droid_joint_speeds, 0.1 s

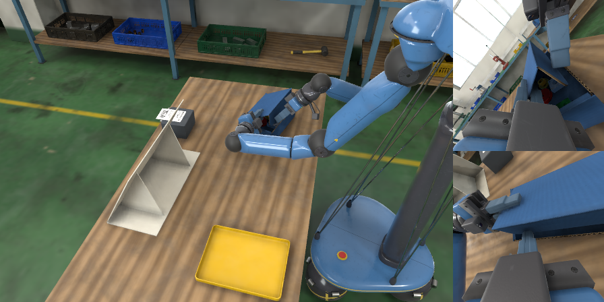R joints -41 5 112 -9 -77 43, 485 90 110, 58 29 -76, 5 -94 -32, 0. L joints 13 23 61 84 -100 -156, 561 106 118, 4 -100 -9, -52 5 -85, 9. Torso joints 664. Base. Camera 28 1171 1027, 40 -61 -69, -85 -52 -4

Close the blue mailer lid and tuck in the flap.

[0.06, -0.09, -0.04, 0.13, 0.15, -0.17, 1.00, 0.01, -0.04, -0.06, 0.02, 0.02, -0.49, 1.00, 0.000, 0.000, 0.000, 0.00]
